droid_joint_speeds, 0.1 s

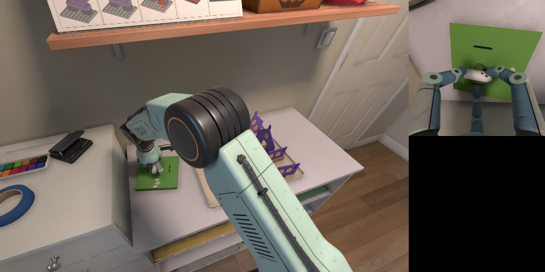R joints -24 39 81 -17 44 -104, 555 220 53, 18 -7 -98, -74 65 -18, 43, tips 0 -30 147, 25 15 146, -25 15 146. Torso joints 225. Base. Camera 52 182 676, 67 -24 -70, -34 -94 0

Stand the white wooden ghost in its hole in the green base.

[-0.14, -0.16, 0.49, -1.00, -0.54, 0.67, 0.69, 0.000, 0.000, 0.000, 0.000, 0.000, 0.000, 0.000, 0.000, 0.000, 0.000, 0.000, 0.000, 0.00]
